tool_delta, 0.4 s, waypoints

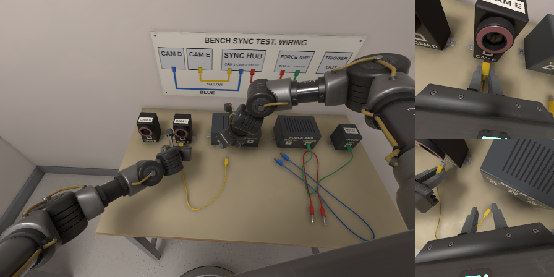R 68 610 472, -22 93 30, 80 0 60, 31. L -113 687 508, 4 66 75, 100 0 -6, 15. Base. Camera 727, 0 78 63, 100 0 0

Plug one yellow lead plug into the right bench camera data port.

L508500508500500500485 B500500500
